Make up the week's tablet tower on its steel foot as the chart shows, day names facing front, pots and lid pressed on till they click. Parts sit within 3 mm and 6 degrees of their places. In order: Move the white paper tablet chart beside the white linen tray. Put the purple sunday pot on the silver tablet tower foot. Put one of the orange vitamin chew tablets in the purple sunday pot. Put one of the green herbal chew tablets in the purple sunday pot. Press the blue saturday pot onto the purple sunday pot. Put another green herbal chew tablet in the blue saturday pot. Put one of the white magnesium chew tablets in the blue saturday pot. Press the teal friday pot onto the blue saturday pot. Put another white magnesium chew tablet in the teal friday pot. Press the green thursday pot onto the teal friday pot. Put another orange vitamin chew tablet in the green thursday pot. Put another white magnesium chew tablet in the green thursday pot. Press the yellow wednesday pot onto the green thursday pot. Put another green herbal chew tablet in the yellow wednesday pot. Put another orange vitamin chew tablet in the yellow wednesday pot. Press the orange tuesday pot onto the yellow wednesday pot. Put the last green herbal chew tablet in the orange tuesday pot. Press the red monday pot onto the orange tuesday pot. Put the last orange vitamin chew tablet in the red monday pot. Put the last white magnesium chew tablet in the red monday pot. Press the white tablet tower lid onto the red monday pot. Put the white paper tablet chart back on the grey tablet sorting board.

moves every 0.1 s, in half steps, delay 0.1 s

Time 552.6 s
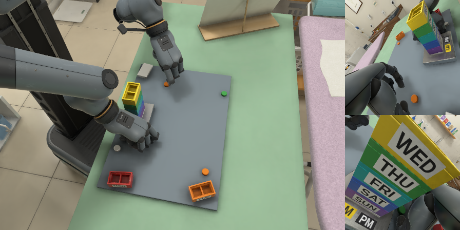C556 R467666343498600491596499471014t517525607i526568609m506544575r487540567e399549321 L488656394508600505453500588015t517476607i526432609m506456575r487459567e468616504

hold
R499492498504500500500
R499474498509500499500
R499452498511500498500
R498438501511500498500
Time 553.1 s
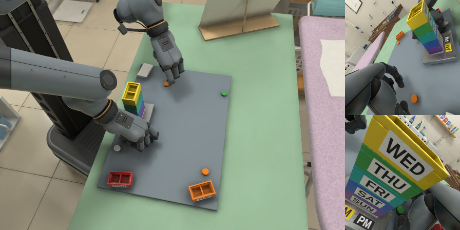C556 R467664342498600495596500471015t517524608i526568609m506544575r487540567e397547321 L489656394508600505453500588015t517476607i526432609m506456575r487459567e468616504

R498444501e481454504
R501462502e492466507
R503484501e498484504
R502496499e498494501
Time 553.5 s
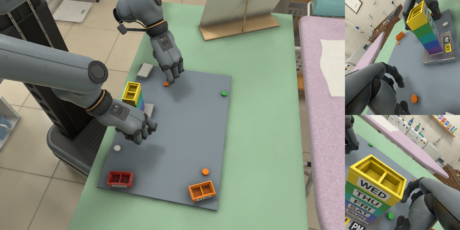C556 R467653343499600499596500471015t517524608i526568609m506544575r487540567e392538321 L488656394508600505453500588015t517476607i526432609m506456575r487459567e468616504

Re500498500
hold
R498502501
R499516503497500499500
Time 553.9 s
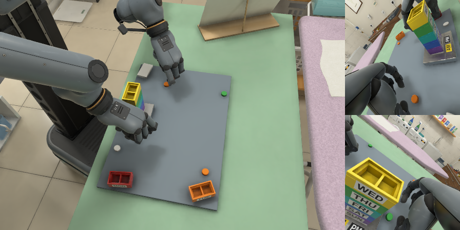C556 R467653342499600499596501471015t517524608i526568609m506544575r487540567e392538321 L488656394508600505453500588015t517476607i526432609m506456575r487459567e468616504

R500534500493500500500
R500550500489500502500
R500554500490500503500
R500544500494500501500
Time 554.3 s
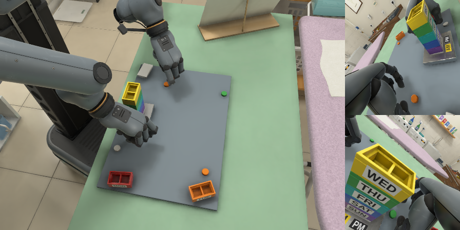C556 R467659342498600495596500471015t517524608i526568609m506544575r487540567e395543321 L488656394508600505453500588015t517476607i526432609m506456575r487459567e468616504

R500530500496500500500
R500518500
R498512501
R498510501
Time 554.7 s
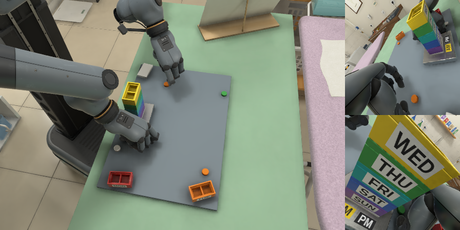C556 R467666342498600491596500471015t517525608i526568609m506544575r487540567e399549321 L488656394508600505453500588015t517476607i526432609m506456575r487459567e468616504

hold
hold
R497494499504500500500
R497476499511500498500
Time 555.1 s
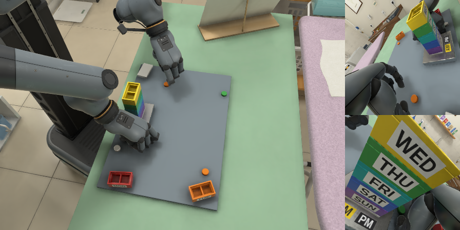C556 R467666342498600492596499471014t517525607i526568609m506544575r487540567e399549321 L488656394508600505453500588015t517476607i526432609m506456575r487459567e468616504

R501452497512500497500e478456499
R499436498511500498500
R498444501
R499462503502498499500
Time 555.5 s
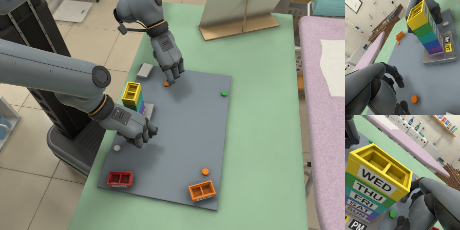C556 R467656342500600499596500471015t517524608i526568609m506544575r487540567e394541321 L488656394508600505453500588015t517476607i526432609m506456575r487459567e468616504

R502482499
hold
hold
hold
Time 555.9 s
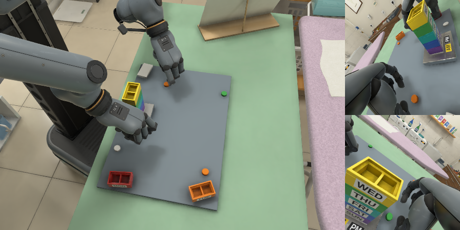C556 R467653342500600500596500472015t517524608i526568609m506544575r487540567e392538321 L488656394508600505453500588015t517476607i526432609m506456575r487459567e468616504

R499516503497500502500
R500534504492500502500
R500548504490500503500
R501554502490502503500
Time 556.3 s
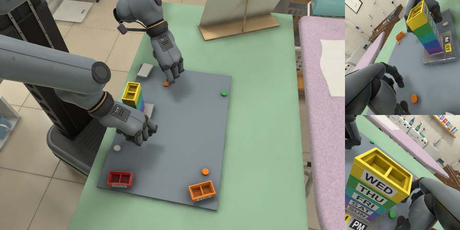C556 R467658343499600496596500472015t517524608i526568609m506544575r487540567e394540321 L488656394508600505453500588015t517476607i526432609m506456575r487459567e468616504

R500544500492502502500
R500528500494500501500
R498518501
R498514501
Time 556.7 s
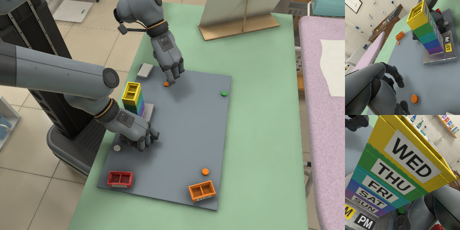C556 R467666343497600491596501471015t517524608i526568609m506544575r487540567e399548322 L488656394508600505453500588015t517476607i526432609m506456575r487459567e468616504

R498510501
hold
hold
R497492499506500499500
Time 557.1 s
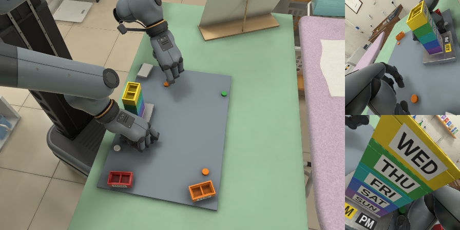C556 R467666343497600491596500471014t517525607i526568608m506544575r487540567e399549322 L488656394508600505453500588015t517476607i526432609m506456575r487459567e468616504

R497476499511500498500
R501452497511500496500
R499438498511498496500
R498444501e479452503
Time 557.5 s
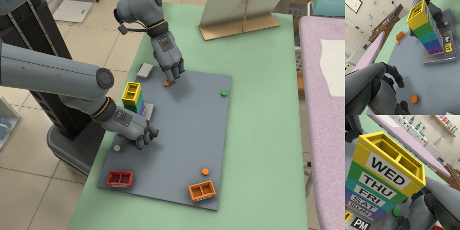C556 R467660342499600498596500471015t517524608i526568609m506544575r487540567e395545321 L488656394508600505453500588015t517476607i526432609m506456575r487459567e468616504

R499462503
R501482502
R502496499
hold
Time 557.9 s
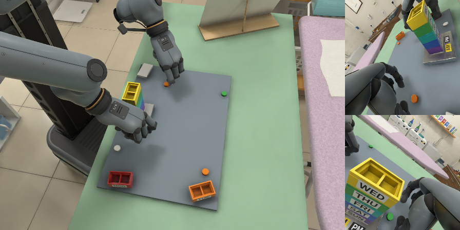C556 R467653343500600500596500472015t517524608i526568609m506544575r487540567e392538321 L488656394508600505453500588015t517476607i526432609m506456575r487459567e468616504

hold
R498516501497500502500
R499534503492500502500
R501550502490500503500
